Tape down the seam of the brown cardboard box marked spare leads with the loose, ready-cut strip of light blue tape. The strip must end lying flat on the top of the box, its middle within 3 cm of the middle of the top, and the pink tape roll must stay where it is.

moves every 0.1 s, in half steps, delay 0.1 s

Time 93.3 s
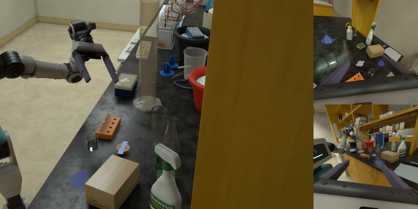C531 R343685477576517562558525422128e248721474 L453676572544551426432466435128e407708653

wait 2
L501502494502502499500
L502506489503506500500
L503510483506510501500e512498489
L502512476507512500500e517498483
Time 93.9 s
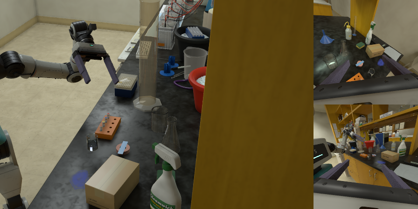C531 R343685477576517562558525422128e248721474 L454677571542552426430467437128e407707653

L505516469509514499500e520494480
L504520465513518498500e523490481
L506522464515522497500e525486477
L506526461516524496500e524484478
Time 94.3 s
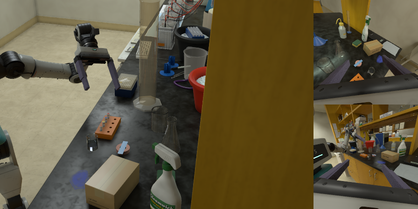C531 R343685477576518562558525422128e248721474 L454681564533558426422473444128e411706649

L506528461516524496500e524482478
L508530463518524494500e525478477
L508532467521524495500e525474477
L510534473523524494500e522472479
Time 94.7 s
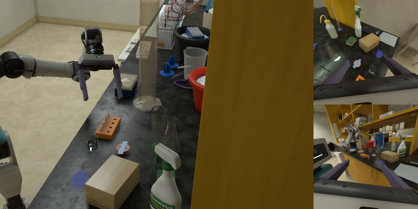C531 R343685477576518562557525422128e248721474 L456687555522567429412483456128e417702644

L513536481523524494500e518472484
L516536488523522494500e518470484
L519536496524520492500e517468486
L521534502523518494500e511470492
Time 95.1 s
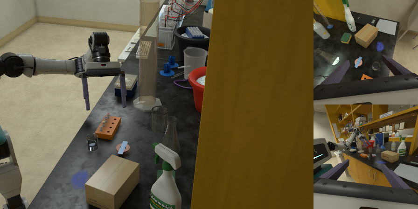C531 R344686477576518562557525422128e248721474 L459695552514578439405494470128e421695640

L523532511521514495500e510470493
L523532518521512495500e506474498
L522528521519512496500e504476499
L522524524518510497500e503478500
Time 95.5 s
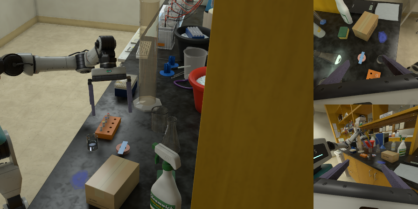C531 R343685477576517562558525422128e248721474 L464702554511587451402502481128e424688639

L520522525515506497500
L519518523512504499500
L514514519510504500500e501484502
L512510516507502500500
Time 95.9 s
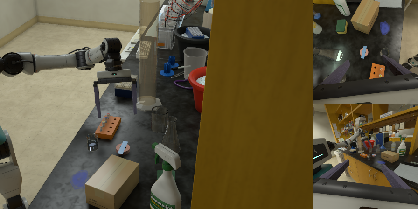C531 R343685477576517562558525422128e248721474 L468706559510591460401504486128e424684638

L505504511504502499500
L504502505
hold
hold
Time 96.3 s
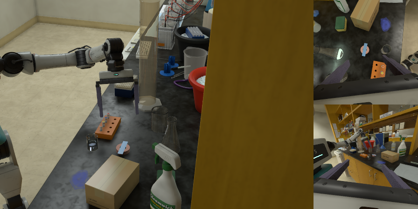C531 R343685477576517562558525422128e248721474 L470707561509592463401505488128e424683639

hold
L508516497510508497460
L514532492522518496460
L518540487526524496460
L517542490526526496500e518508446
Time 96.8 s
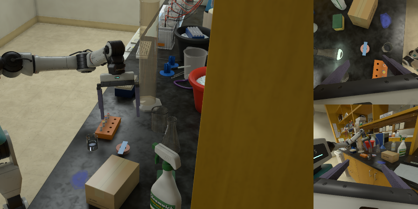C531 R343685477576517562558525422128e248721474 L471711561509595469400507495128e427687632

L520540493526526496500e515492455
L520540493526526496460e512488459
L519544492520518498460e508492470
L517542493509508499460
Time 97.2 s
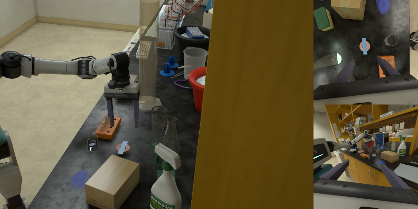C531 R343685477576518562557525422128e248721474 L475720558507599488402509516088e430687620

L511528495502502499460
L505512496500500500478
hold
hold
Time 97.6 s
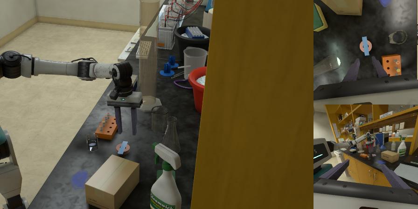C531 R343685477576518562558525422128e248721474 L478726557507599492402508520041e430687618

hold
hold
L496512498499500498488
L492526496
L491534494500498500500
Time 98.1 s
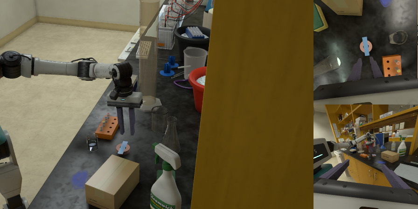C531 R343685477576517562558525422128e248721474 L477727557507599491403509520029e430687619

L494532495
L496528495
L498524497
L500520497
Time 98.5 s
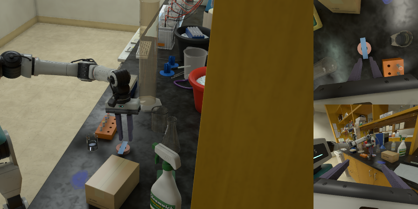C531 R343685477576517562558525422128e248721474 L476734556508599491402509519029e430689620

L500514497
L502508499
hold
L500500500
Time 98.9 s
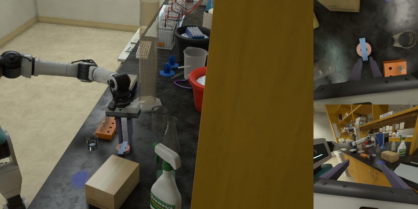C531 R343685477576517562558525422128e248721474 L476737555507599491402509519029e429690621

L499500498500500500486
hold
L500500500
hold
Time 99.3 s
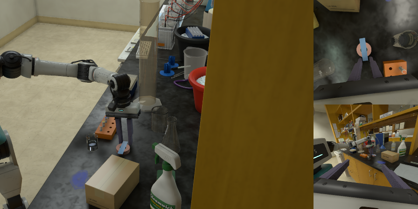C531 R343685477576517562558525422128e248721474 L476737555507599491402509519026e429690620

hold
hold
L500500500500500500494
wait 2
L499494498491498501500
L499488498482498503500
L498484497482496503500
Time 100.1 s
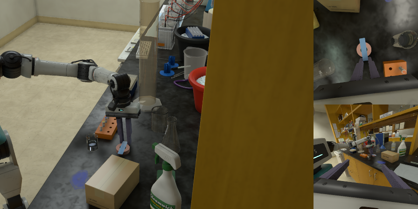C531 R344685477576517562558525422128e248721474 L476737555507599489402509519019e429690622

L497484492485496503500
L496486488481496504500
L497488485472496505500
L496490481466496505500
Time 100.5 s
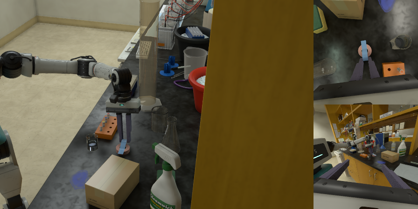C531 R343686477576517562558525422128e248721474 L475733554505597476401509515019e428688628

L495492476465498506500
L496496474465498506500
L496500474464498504500
L497506482466498505500
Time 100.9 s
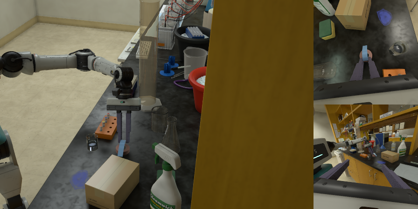C531 R343685477576517562558525422128e248721474 L474732549502588452401508510019e425683637

L499508496468500503500
L501508502468500503500
L502510506471500504500
L500512507474500504500
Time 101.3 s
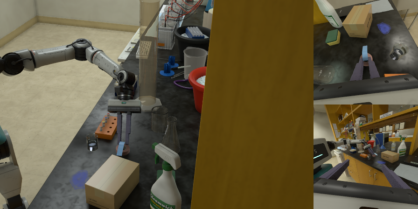C531 R343685477576517562558525422128e248721474 L474732546500572431401507508019e421674645

L500512507472500503500
L500512507472500503500
L500512507477502502500
L499512506488502501500
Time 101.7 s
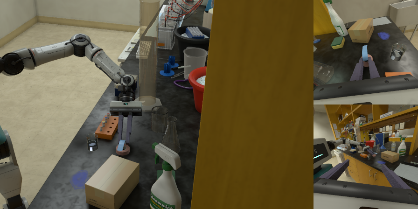C531 R343685477576517562558525422128e248721474 L474732547498553415400505505019e419671647

hold
L500512503503500500500
hold
hold
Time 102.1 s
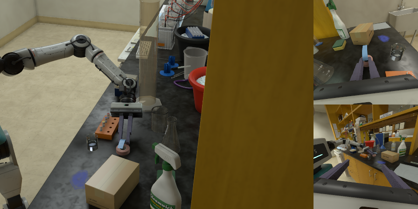C531 R343685477576517562558525422128e248721474 L475732547498547412400505505019e419671647

L497494500512502499500
L497474492519502496500
L496456474518506494500
L495452459515508494500
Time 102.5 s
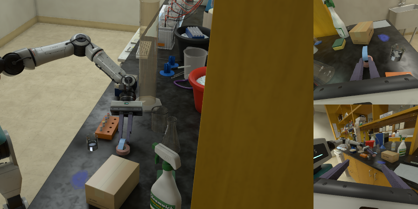C531 R344685477576518562558525422128e248721474 L475729547498553415400506506019e419670647

L499452447517510493500
L500448438517512490500
L505450432519512489500e541590409
L507452424522512489500e542560381
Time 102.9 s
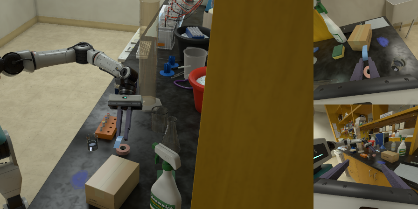C531 R343685477576518562558525422128e248721474 L473718536495564423402510515019e423681640

L504460413523512488500e540524363
L502466407524512485500e529498359
L502474410522512486500
L503484414521512488500
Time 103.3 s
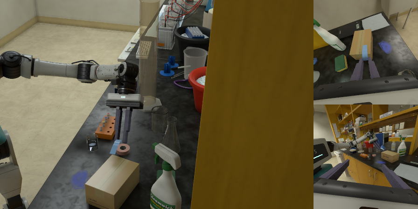C531 R344685477576518562557525422128e248721474 L474709518494576435405515527019e431689612

L503494422518510487500
L503500432516510488500
L502504444513508491500
L502506454510506493500
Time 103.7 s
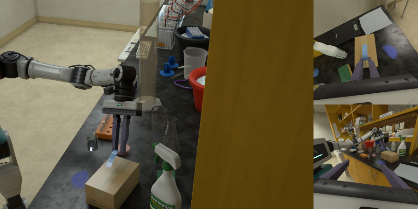C531 R343685477576518562557525422128e248721474 L474707501495585447409518537019e430680586

L503504473
L501502492502502499500
L500500500500500500500
L500500500
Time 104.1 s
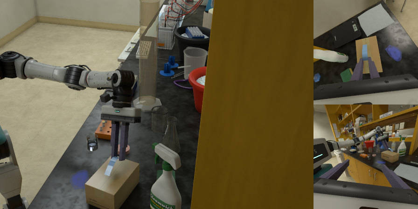C531 R343685477576517562558525422128e248721474 L474708494496587452411519541019e427676577

L500500500502500499500
L501506502511498495500
L502512503520496490500
L501516504526494489500
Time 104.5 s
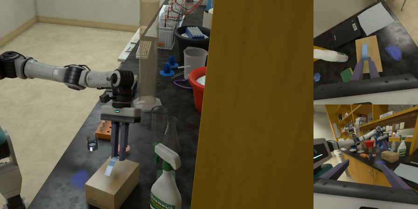C531 R344685477576518562558525422128e248721474 L474708495498589454411519541019e427675576

L502516506528494487500
L502518506523496488500
L504516505519496492500
L504516505
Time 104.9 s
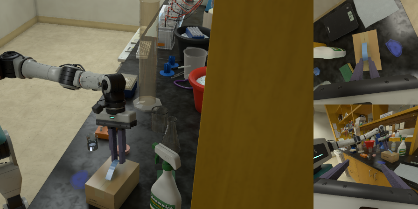C531 R343685477576517562558525422128e248721474 L475712496508596472411519541019e424672569

L502514503503500498510
L501510502500500500509
hold
hold
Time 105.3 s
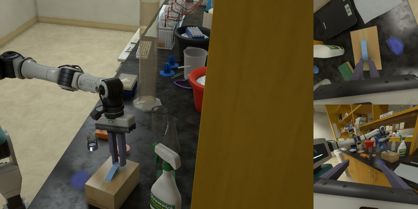C531 R344685477576518562558525422128e248721474 L475715496510597477411519541025e423672568

hold
hold
hold
hold
L498490501490492507472
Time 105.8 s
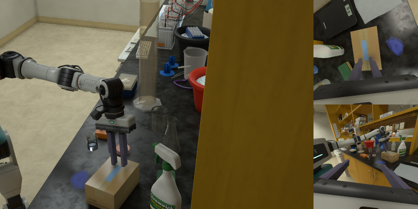C531 R343685477576517562558525422128e248721474 L475715496509597476411519541028e423672568

L497484500481482514500
L498490494478478518500
L497498485477478519500
L494502482477478519500
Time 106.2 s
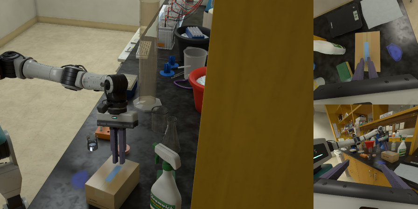C531 R343685477576517562558525422128e248721474 L474713495503593465405513527003e425674572

L496502484477478516500
L494506485477480516500
L495510486478482518500
L499516491487488512500
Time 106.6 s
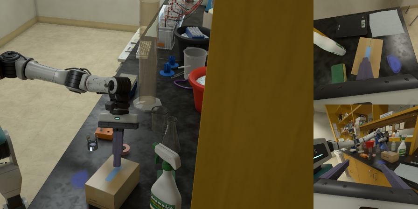C531 R343685477576517562558525422128e248721474 L473714492498586449401504510000e428680578

L499520496
L499514498
L500510500
L500500500
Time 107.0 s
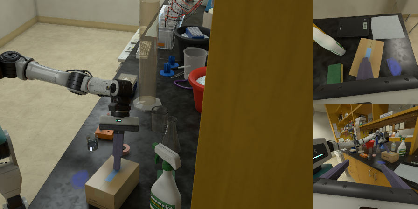C531 R343685477576517562558525422128e248721474 L473715491497584445400500506000e428684581

L499490496
L491490477
L482496461
L486510471
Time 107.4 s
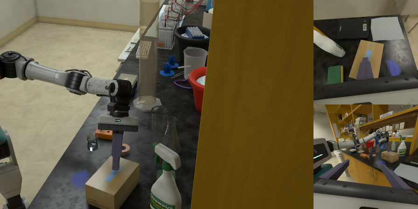C531 R343685477576517562558525422128e248721474 L472714488497584446400500506000e428682579

L496518488
L500514500
L500510500500500500500
L500502500
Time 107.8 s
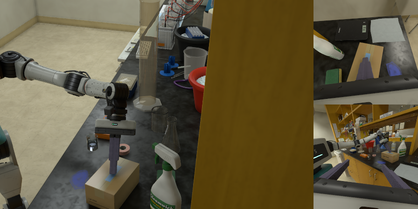C531 R343685477576517562558525422128e248721474 L471715485497584445400501506000e427682577

L499492496
L491490477
L482496461
L486510471
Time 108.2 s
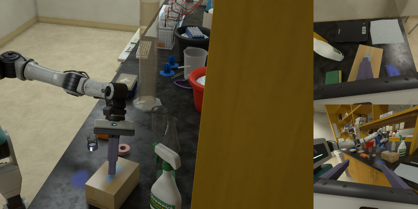C531 R343685477576517562558525422128e248721474 L469714482497584446400500506000e426681575

L496518491
L500514500
hold
hold
